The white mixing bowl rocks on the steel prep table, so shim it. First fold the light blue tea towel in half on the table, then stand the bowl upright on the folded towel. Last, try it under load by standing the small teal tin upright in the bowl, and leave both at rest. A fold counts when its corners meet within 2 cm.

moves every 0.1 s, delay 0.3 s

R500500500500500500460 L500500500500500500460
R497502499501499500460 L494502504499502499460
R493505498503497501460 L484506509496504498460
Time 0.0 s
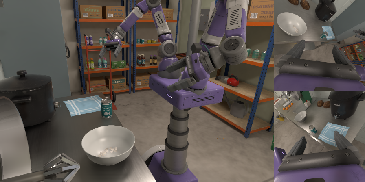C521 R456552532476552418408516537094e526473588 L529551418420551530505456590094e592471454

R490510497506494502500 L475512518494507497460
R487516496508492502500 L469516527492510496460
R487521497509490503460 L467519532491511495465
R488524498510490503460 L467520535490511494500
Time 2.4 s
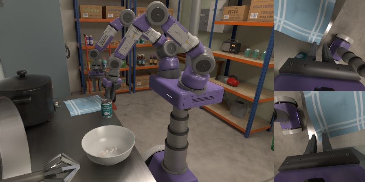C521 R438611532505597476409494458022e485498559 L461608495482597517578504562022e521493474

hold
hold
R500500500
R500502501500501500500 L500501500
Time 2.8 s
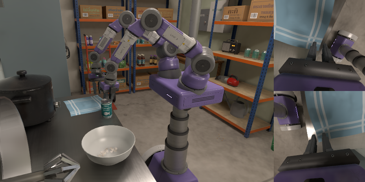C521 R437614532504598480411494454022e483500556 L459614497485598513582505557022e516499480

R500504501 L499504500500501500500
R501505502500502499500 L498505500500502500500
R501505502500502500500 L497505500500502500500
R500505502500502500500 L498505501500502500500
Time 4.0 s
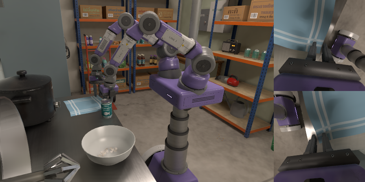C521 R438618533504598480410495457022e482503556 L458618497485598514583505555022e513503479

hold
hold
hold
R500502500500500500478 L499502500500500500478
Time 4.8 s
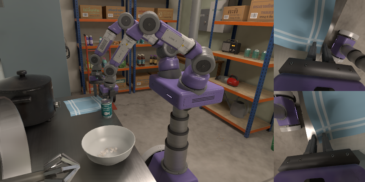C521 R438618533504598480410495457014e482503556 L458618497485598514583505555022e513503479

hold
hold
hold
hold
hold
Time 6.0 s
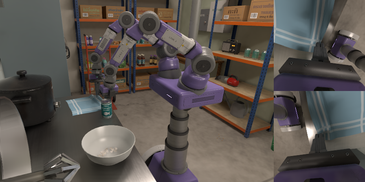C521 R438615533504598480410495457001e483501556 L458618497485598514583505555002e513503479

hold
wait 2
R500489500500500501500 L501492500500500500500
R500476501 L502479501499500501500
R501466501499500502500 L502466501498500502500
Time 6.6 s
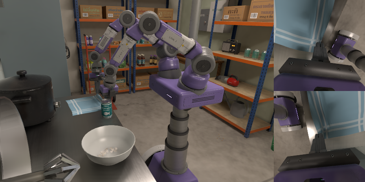C521 R438613533504598480410495457001e484499556 L458618497485598514583505555002e513503479

R499463499498500503500 L500461499498500503500
R488469494498500503500 L490465494498500503500
R476479486499500503500 L479473487498500502500
R467492481499500503500 L470484482499500502500
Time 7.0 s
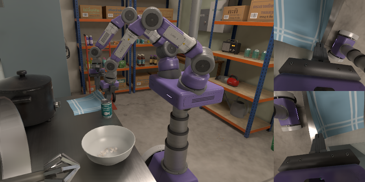C521 R438604533502598479410493457001e488494557 L458609497483598512583508555002e518497480

R465503480498500503500 L465495480499500503500
R467512482 L465506480499500503500
R469517483499501502500 L467512481498500503500
R476518486499500502500 L474515485
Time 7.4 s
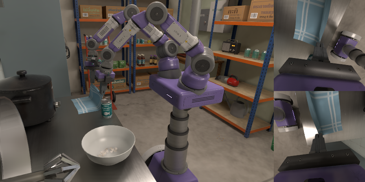C521 R427595527497597477410487458001e487495554 L448597491478597510583513555002e519495478

R484516491499500502500 L482515489499500502500
R492509496 L491509495
hold
hold
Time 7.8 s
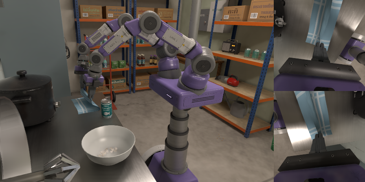C521 R415602520495597475411484458001e480507550 L435602484476597508582516554002e512505476

R500500500
hold
hold
hold
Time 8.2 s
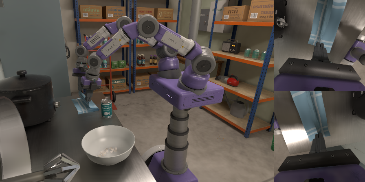C521 R414603519494597475411483458001e480507550 L434604483475596508582517554002e512506476

hold
R494505497 L494505496500501500500
R488510495500501500500 L487510493
R486515493500502500500 L484514492500502500500
R485516493 L484514493
R488515495500501500500 L487514494
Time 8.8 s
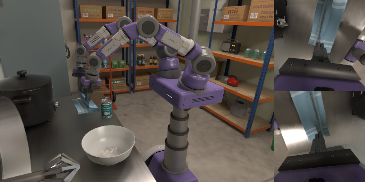C521 R412604518493596475411483459001e478511548 L432605482475596508583517553002e510510475

R491514496 L489514495
R493514497 L491514496
R494513498 L493512497
R497507499 L497507498
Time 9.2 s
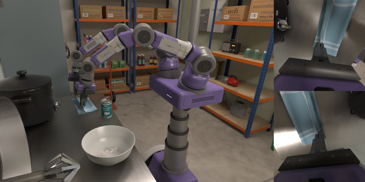C521 R407610516493597475410483460001e475518547 L427610480475596509584517552002e507517474

R499502499500500501500
hold
hold
R500500500500500500540 L499500500500501500540
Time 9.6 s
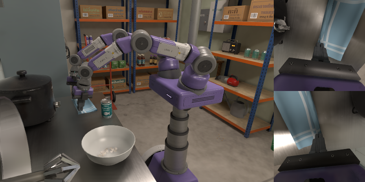C521 R404615515493597475410483461001e474525546 L424615478475596509584517552002e504523474

R500500500500500500540 L500500500500501500540
R500500500500500500540 L500500500500500500540
R500500500500500500540 L500500500500500500540
R500500500500500500539 L500500500500500500531
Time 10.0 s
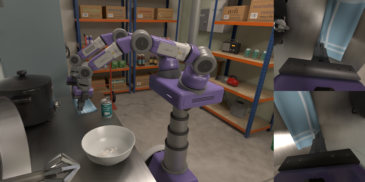C521 R404615515492596475410483461001e474524545 L424615478475596509584517551002e504523474

hold
hold
hold
R500499500 L500498500
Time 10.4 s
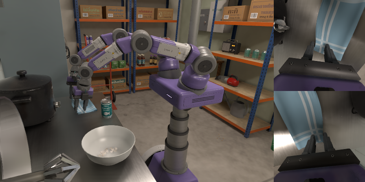C521 R404615515492596475410483461041e474524545 L424615478475596509584517552042e505523474

R498490499 L498490499
R497480499500501499500 L498479497
R500471503498505498500 L504470493499500500500
R503467508495509497500 L512466487497501501500
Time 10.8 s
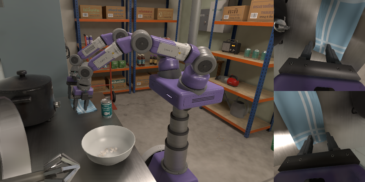C521 R404615515492596475410483461046e474524545 L424614478475596509584517552045e505522474

R507466517493511496500 L522469479497501501500
R510468525493513495500 L530474473497501501500
R512471530492514494500 L535479468496501501500
R514474533492514494500 L536483466496501501500
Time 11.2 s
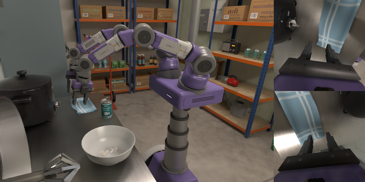C521 R405602517493595471406484470046e476514550 L427601474474596506584520550045e510509471

R514476535492514494500 L537487465497501500500
R514478536493514494500 L538490465497501500500
R513480535493514494500 L538492465496502501500
R512483533493513495500 L538493464496501501500e529481480
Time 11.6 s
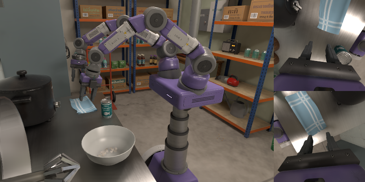C521 R409591529493592462401489489046e480504559 L440593461472596502584524548045e519497466

R510487527494510496500 L537494464497501501500
R507491518496507497500 L537496464497501501500
R503496509 L538498464496501501500
L538498464496501500500
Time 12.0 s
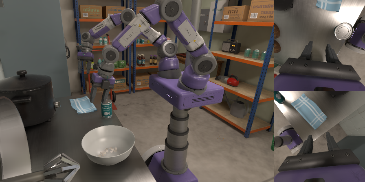C521 R415582544492588453401497512046e487496571 L457589446470596498585527545045e532487458

R500500500 L537499464497501500500
L537501463497501501500
L537503463496502501500
L536504463496502501500
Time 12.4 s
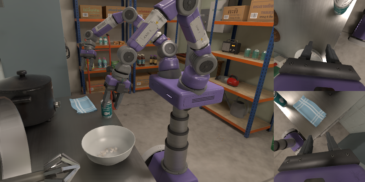C521 R417579549491587451402500518046e489494574 L475588428469595493585531542045e547481449

L534506464497501501500
L531509466497500501500
L522513473
L512514482498501500500
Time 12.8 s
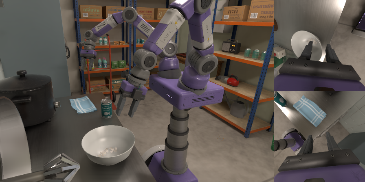C521 R417579549491587451402500518046e489494574 L492589412467594488586535538045e558480441

L504509491
hold
hold
hold
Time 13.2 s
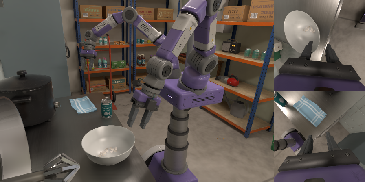C521 R417579549491587451402500518046e489494574 L500595401466593486586537536045e560483436

L496510499
L491520497
L489525496
L490524496
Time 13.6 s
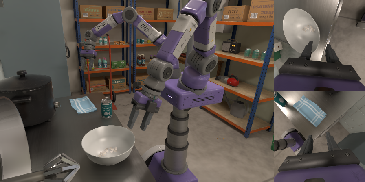C521 R417579549491587451402500518046e489494574 L500595401466593486586537536045e560483436

L492520497
L494514498
L497508499
hold
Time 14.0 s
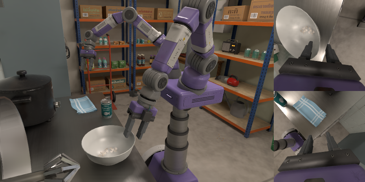C521 R417579549491587451402500518046e489494574 L495605399466593486586537536045e552491431

hold
hold
hold
L500500500500500501460
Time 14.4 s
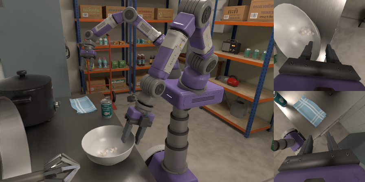C521 R417579549491587451402500518046e489494574 L494608399466593486586537536045e550492430

L500500500500500501460
L500500500500500500460
L499499500
L499500500500500500465
L500500500
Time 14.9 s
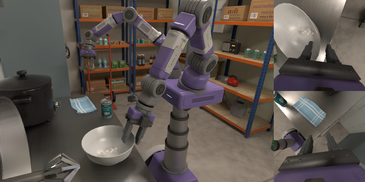C521 R417579549491587451402500518046e489494574 L494609399465593486585538536042e551492430

hold
hold
hold
hold
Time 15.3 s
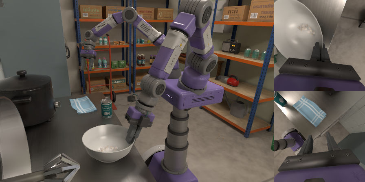C521 R417579549491587451402500518046e489494574 L494608399465593486585538536007e551492430

hold
L498490502
L494480505500501500500
L485476515500502500500
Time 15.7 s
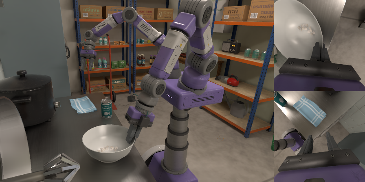C521 R417579549491587451402500518046e489494574 L494608399465593486585538536006e551492430

L477477524500503500500
L472481530500504500500
L470485533500504500500
L470488535500504501500
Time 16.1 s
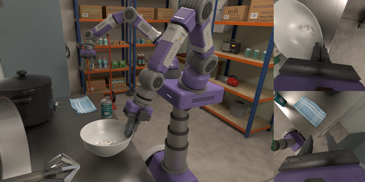C521 R417579549491587451402500518046e489494574 L490600404465593487586537534006e550487437

L470489536499504501500
L471491536500503501500e485497520
L472492537500503500500e486499519
L474494538500504501500e486500521
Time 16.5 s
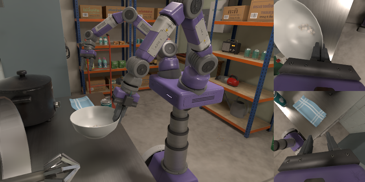C521 R417579549491587451402500518046e489494574 L477594418464593489588537529006e543484447

L475495540500504501500e485500523
L476496541500504501500
L477498541500504500500
L479499541500504500500
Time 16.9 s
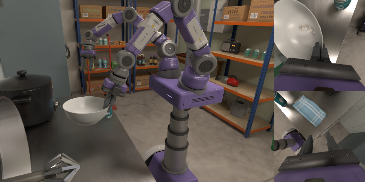C521 R417579549491587451402500518046e489494574 L465591435464593490590538524006e536484457

L481500542500504501500
L482502543500504501500
L483504544500504500500
L484505545500504501500
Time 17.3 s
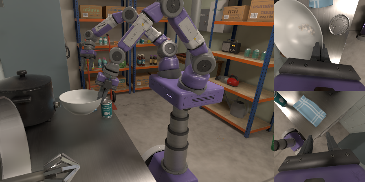C521 R417579549491587451402500518046e489494574 L455590453464593492591537519007e530485468

L486506545500503501500
L488508544500503500500
L489510544500504500500
L490512543501504501500
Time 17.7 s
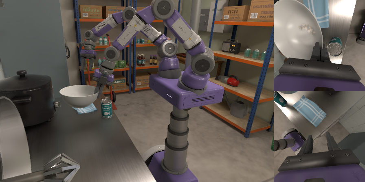C521 R417579549491587451402500518046e489494574 L448592473463593494592538513007e525488480

L491514540501504501500
L494514531
L496513520500502500500
L498508510
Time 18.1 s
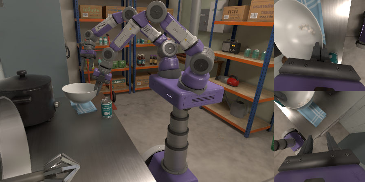C521 R417579549491587451402500518046e489494574 L443597490463593496592537509007e521492489

hold
L500499499500500501500
hold
hold
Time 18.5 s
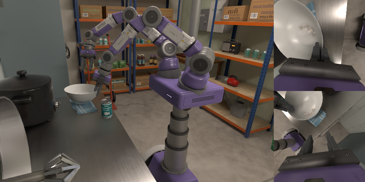C521 R417579549491587451402500518046e489494574 L441602500463593498593537506007e518497495

L500506500
L500512501
L500513501
L500510500
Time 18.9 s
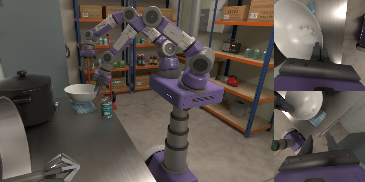C521 R417579549491587451402500518046e489494574 L441602500462593498592538506007e518497495

hold
L500501500
hold
hold
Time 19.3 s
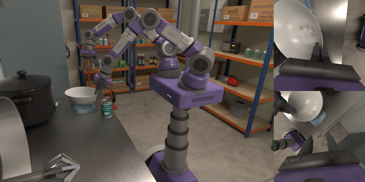C521 R417579549491587451402500518046e489494574 L441607500462593498592538506007e516500496

L500499500500500500540
L500499500500500500540
L500498500500500500540
L501498500500500500540
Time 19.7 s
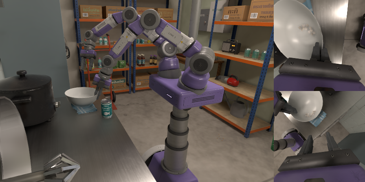C521 R417579549491587451402500518046e489494574 L441607500462593498592538506007e516500496

L501498500500500500540
L501498500500500500540
L502494500500500500540
L505488500500500500540e507490496
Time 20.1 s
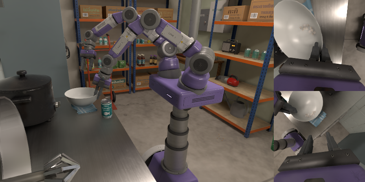C521 R417579549491587451402500518046e489494574 L442607500463593498593537506025e517500496

L510478500500499500500e513482495
L513471499501498500500e518477496
L513474496504493500500e518479493
L513483492507487500500
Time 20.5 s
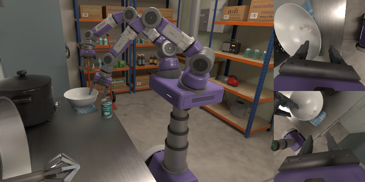C521 R417579549491587451402500518046e489494574 L443603500463593498593537506082e520495495

L512490487509485500500
R500500500 L512492485509485500500
L513494484509485500500
L513494484509485500500
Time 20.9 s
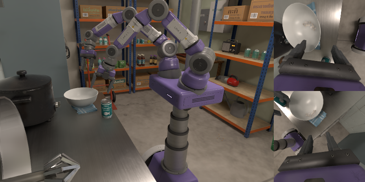C521 R417579549491587451402500518046e489494574 L449593498463593499591537518086e525489492

L512495484509485500500
L511496483509485500500
L511497483509485500500
L511497483508485500500
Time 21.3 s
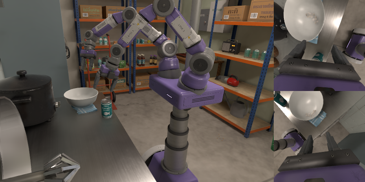C521 R417579549491587451402500518046e489494574 L455590490462592504582532547086e531483483

L511498483508485500500
L511498482509485500500
L511499482509485500500
L511500482509485500500
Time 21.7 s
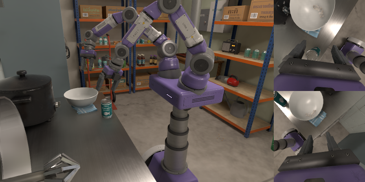C521 R417579549491587451402500518046e489494574 L460589483460592507569524568086e535480476

L510501482509485500500
L509503482509485500500
L507505482508486500500
L505508484507487500500
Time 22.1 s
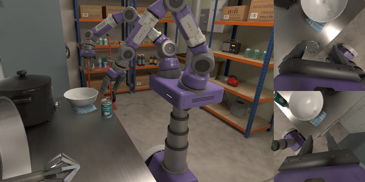C521 R417579549491587451402500518046e489494574 L464588475458590510551514585086e539479467

L502509490506489500500
L500508496505492500500
L499505499
hold
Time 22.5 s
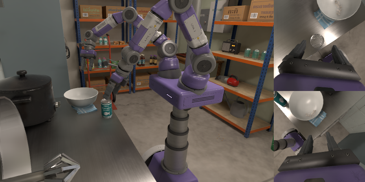C521 R417579549491587451402500518046e489494574 L467591468456589512531503595086e540481459

hold
hold
L496508501
L491516502
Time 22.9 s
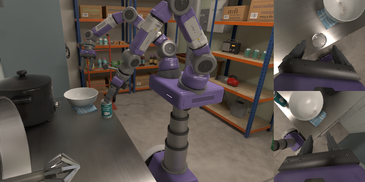C521 R417579549491587451402500518046e489494574 L467593467455588513527500596086e539482458

L488522503
L486524502
L488523503
L490519502
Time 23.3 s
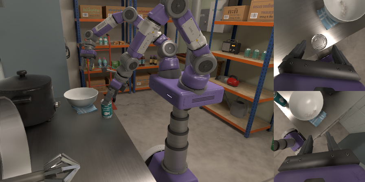C521 R417579549491587451402500518046e489494574 L464599468455588513527500596086e534486456

L492515502
L494512502
L497507501
L499502500
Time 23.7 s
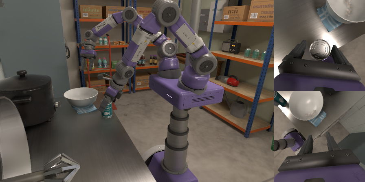C521 R417579549491587451402500518046e489494574 L459607469455589513527500596086e528492455

hold
hold
L500500500500500500460
L500500500500500500460
L501500500500500500460
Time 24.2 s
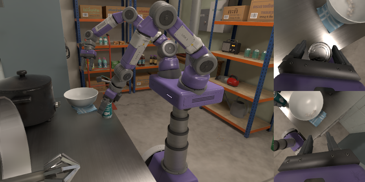C521 R417579549491587451402500518046e489494574 L458609469455588513527500596086e525495455

L501500500500500500460
L500500500500500500460
L499500500500500500460
L500500500500500500490
L500500500500500500490
